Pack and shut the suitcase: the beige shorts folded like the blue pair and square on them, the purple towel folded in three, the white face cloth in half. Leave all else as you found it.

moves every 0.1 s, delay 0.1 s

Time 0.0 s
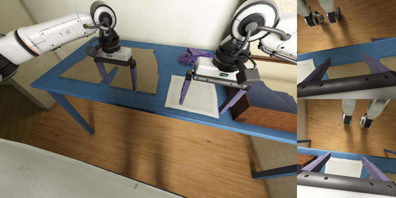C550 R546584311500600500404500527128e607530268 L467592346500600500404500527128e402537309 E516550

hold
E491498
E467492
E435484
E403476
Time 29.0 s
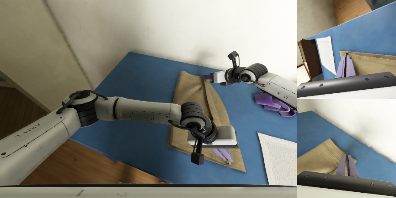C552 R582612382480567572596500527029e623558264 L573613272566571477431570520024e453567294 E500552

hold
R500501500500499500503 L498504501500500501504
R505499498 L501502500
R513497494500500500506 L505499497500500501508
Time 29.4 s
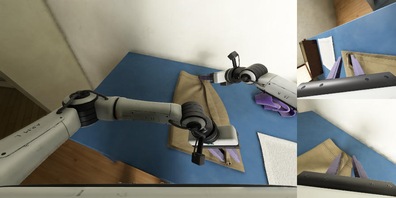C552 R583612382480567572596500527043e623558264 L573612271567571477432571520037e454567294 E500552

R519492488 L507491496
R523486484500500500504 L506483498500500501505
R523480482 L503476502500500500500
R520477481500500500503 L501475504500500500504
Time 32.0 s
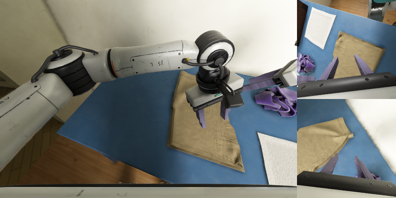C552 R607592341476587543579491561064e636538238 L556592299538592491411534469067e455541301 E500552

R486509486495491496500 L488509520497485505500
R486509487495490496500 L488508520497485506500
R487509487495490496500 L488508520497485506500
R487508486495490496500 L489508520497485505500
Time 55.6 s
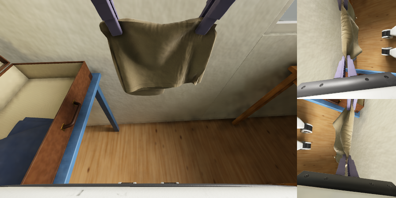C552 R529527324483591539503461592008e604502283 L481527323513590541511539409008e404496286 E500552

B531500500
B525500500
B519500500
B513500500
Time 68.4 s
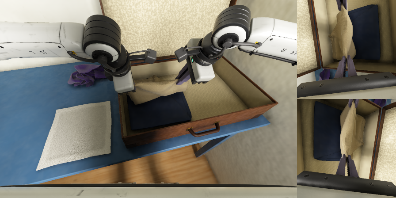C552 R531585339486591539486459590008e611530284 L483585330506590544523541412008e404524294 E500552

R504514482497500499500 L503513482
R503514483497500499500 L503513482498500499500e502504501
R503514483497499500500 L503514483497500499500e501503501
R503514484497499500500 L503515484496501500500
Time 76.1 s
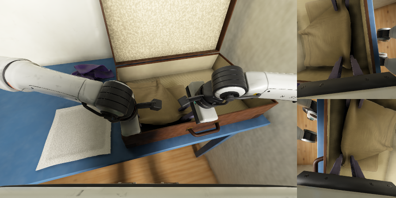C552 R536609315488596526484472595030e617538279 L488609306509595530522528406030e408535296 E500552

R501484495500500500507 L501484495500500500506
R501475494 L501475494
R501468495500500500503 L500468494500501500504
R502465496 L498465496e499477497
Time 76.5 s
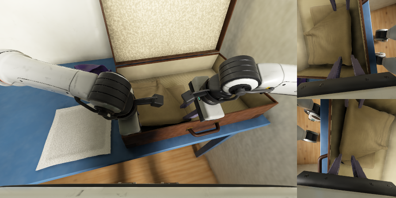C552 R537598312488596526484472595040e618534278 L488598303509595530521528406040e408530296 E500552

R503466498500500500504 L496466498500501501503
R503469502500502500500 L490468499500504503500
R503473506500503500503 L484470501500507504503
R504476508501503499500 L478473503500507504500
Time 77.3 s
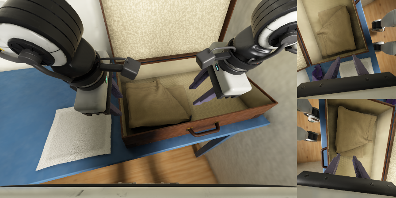C552 R541576317491595529492470595053e618524277 L471575305506595530502530404050e393518285 E500552

R509488504500503498500e502491497 L468490511500501503505
R510490504500503498500 L468492513
R511492504500503498504 L468493515500500502500
R511493503500503498500 L469495516
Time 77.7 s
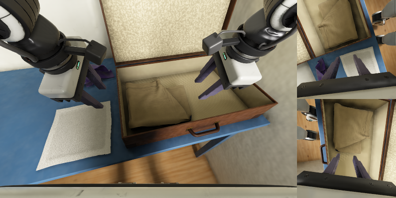C552 R545571319495596529495471595057e618522276 L457571310503596530500530404055e382520276 E500552

R512494503500503498500 L471496517500499502504
R511496503500503499500 L472497517500499502500
R510498503500503499503 L475498517e490502487
R507499502 L481499513500500501500e493500490
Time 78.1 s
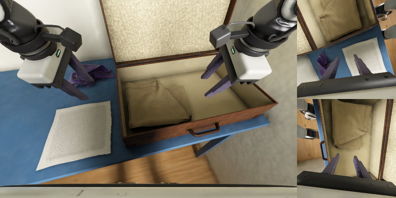C552 R550569320498596529499471596060e619521274 L444569318501596529500529404059e376522269 E500552

R505499501500501499500 L487499508
L494500504
hold
hold
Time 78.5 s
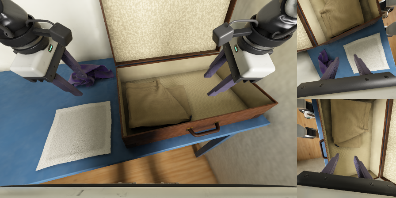C552 R551569320499596529500471596060e620521274 L441569320500596529500529404059e375522268 E500552

hold
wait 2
B500500503
B500500508
B500500515
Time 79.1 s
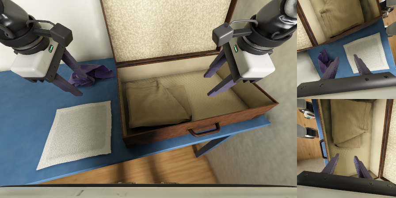C552 R551569320499596529500471596060e620521274 L441569320500596529500529404059e375522268 E500552

B500500521
B501500527
B501500532
L499500500 B501500538
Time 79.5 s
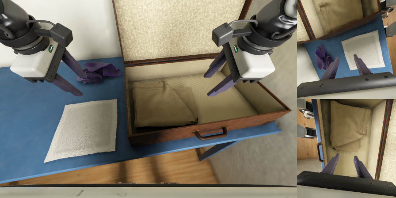C552 R551569320499596529500471596060e620521274 L441569320500596529500529404059e375522268 E500552

R499500500 B500500544
B500500549
B501500553
B501500557
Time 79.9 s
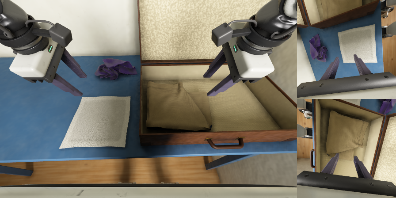C552 R551569320499596529500471596060e620521274 L441569320500596529500529404059e375522268 E500552

L500500500 B501500562
R499500500 L499500499 B501500566
B501500569
B501500572
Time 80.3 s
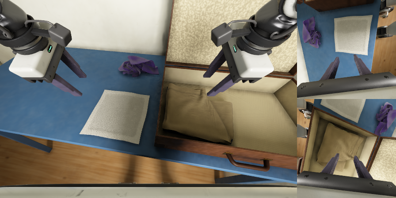C552 R551569320499596529500471596060e619521274 L441569320500596529500529404059e375522267 E500552

B501500576
B501500578
B501500580
B501500581
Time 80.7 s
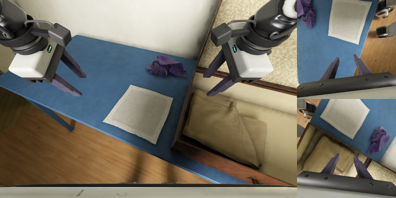C552 R551569320499596529500471596060e619521274 L441569320500596529500529404059e375522267 E500552

B502500582
B502500582
B501500583
B501500583
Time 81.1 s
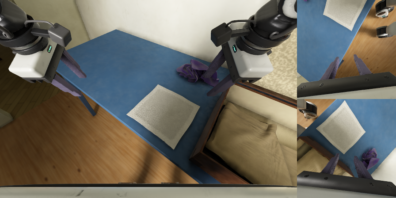C552 R551569320499596529500471596060e619521274 L441569320500596529500529404059e375522267 E500552

B501500582
B501501580
B501501578
B501500577
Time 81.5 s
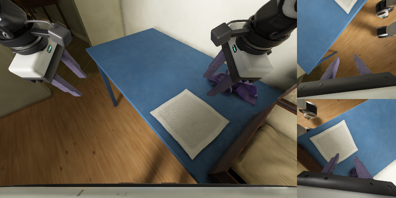C552 R551569320500596529500471596060e619521274 L441569320500596529500529404059e375522267 E500552

B501500575
B501500571
B501500568
B501500565
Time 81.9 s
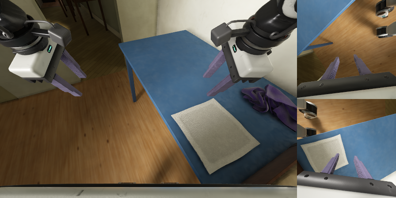C552 R551569320500596529500471596060e619521274 L441569320500596529500529404059e375522267 E500552

B501500560
B501500556
B501500551
B501500546
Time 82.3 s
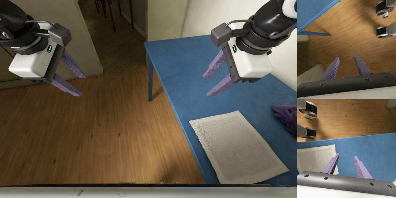C552 R551569320500596529500471596060e619521274 L441569320500596529500529404059e375522267 E500552

R501500500 L501500500 B501500541
B500500536
B500500531
B500500525
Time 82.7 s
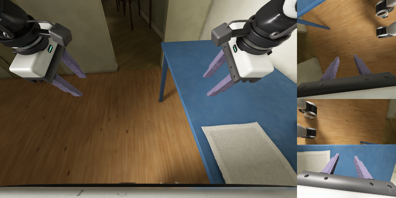C552 R551569320500596529500471596060e620521274 L441569320500596529500529404059e375522267 E500552

B500500518
B500500512
R501500499 L501500501 B501500507
B503500502
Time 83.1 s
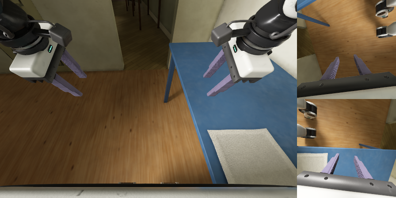C552 R551569320500596529500471596060e620521274 L441569320500596529500529404059e375522268 E500552

B509500500
L500500500 B519500500
B530500500
B540500500
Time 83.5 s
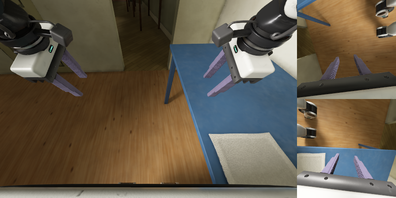C551 R551569320499595530500470595060e620521274 L441569320500596529500529404059e375522268 E500552

B547500500
B554500500
B559500500
B563500501
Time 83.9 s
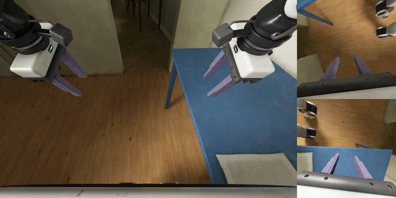C551 R551569320499596530500470596060e620521274 L441569320500596529500529404059e375522268 E500552

B565500501
B565500500
B564500500
B562500500
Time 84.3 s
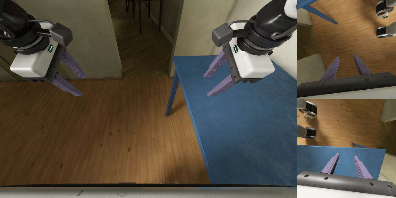C552 R551569320499596529500471596060e620521274 L441569320500596529500529404059e375522268 E500552

B558500500
B552500500
B545500501
B536500501
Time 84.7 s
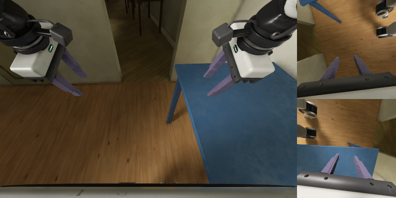C552 R551569320499596529500471596060e620521273 L441569320500596529500529404059e375522267 E500552

B527500500
B518500500
B508500500
B502500497
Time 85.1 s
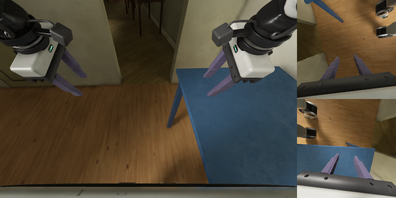C552 R551569320499596529500471596060e620521273 L441569320500596529500529404059e375522267 E500552

B500500492
B500500486
B501500480
B502500474
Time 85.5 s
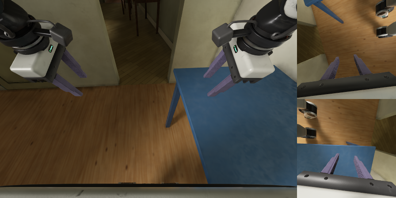C552 R551569320499596529500471596060e620521274 L441569320500596529500529404059e375522268 E500552

R501500500 B503500468
R501500500 L501500501 B503500462
B503500457
B503500451
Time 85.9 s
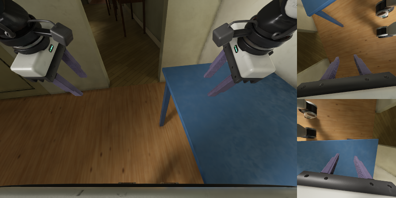C552 R551569320499596529500471596060e620521273 L441569320500596529500529404059e376522268 E500552

B503500446
B504499442
B504499438
R501500500 L501500500 B504500434
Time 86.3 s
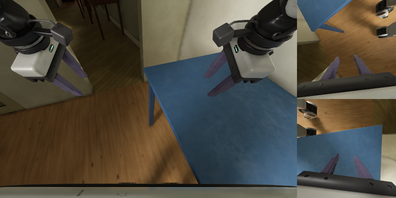C552 R551569320499596529500471596060e620521273 L441569320500596529500529404059e376522268 E500552

B504500430
B504500427
B505500424
B505500422
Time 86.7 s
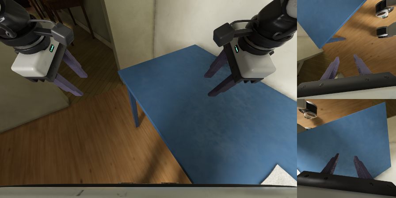C552 R551569320499596529500471596060e620521273 L441569320500596529500529404059e376522268 E500552

B505499420
B505499419
B505500418
B505500417
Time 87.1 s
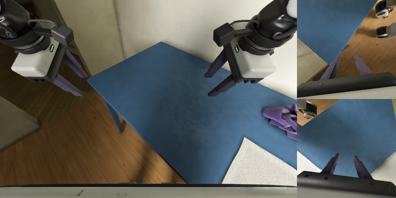C552 R551569320499596529500471596060e620521273 L441569320500596529500529404059e376522268 E500552

R500500499 L500500500 B505500417
B505499418
B505499420
B505500421
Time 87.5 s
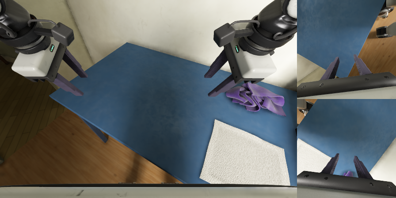C552 R552569320499596529500471596060e620521273 L442569320500596529500529404059e376522268 E500552

B505500422
B505500425
B504500428
B504500431
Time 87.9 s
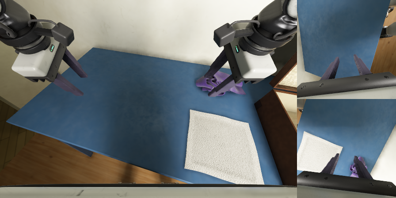C552 R552569320499596529500471596060e620521273 L442569320500596529500529404059e376522268 E500552

B504499435
B504499439
R500500501 B504500443
L499500499 B503500448
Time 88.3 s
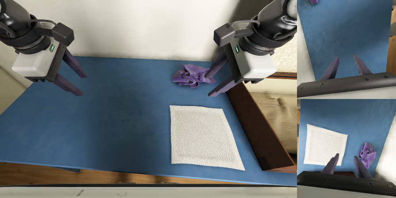C552 R551569320499596529500471596060e620521273 L441569320500596529500529404059e376522268 E500552

R499500500 B503500453
B502500458
B502500464
R499500500 B502500470
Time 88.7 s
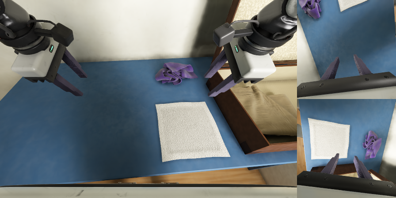C552 R551569320499596529500471596060e620521273 L441569320500596529500529404059e376522268 E500552

B502500475
L499500500 B501500481
B501500488
R499500500 B500500494
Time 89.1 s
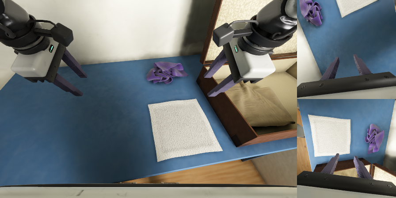C552 R551569320499596529500471596060e620521274 L441569320500596529500529404059e375522268 E500552

hold
hold
hold
hold
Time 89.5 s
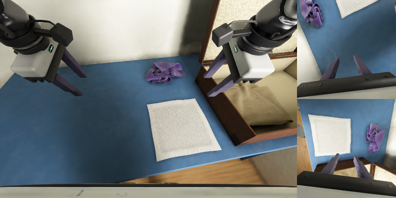C552 R551569320499596529500471596060e620521274 L441569320500596529500529404059e375522268 E500552

L507500510502503499500
L516500520504506498497
L524502529506508497500
L529502535508510496500
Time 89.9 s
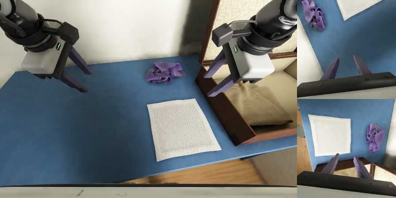C552 R551569320499596529500471596060e620521274 L447570328505594534493534406059e378523272 E500552

L531503538509511495500
L532504538510511495496
L532506537510512495500
L532507537510512495500
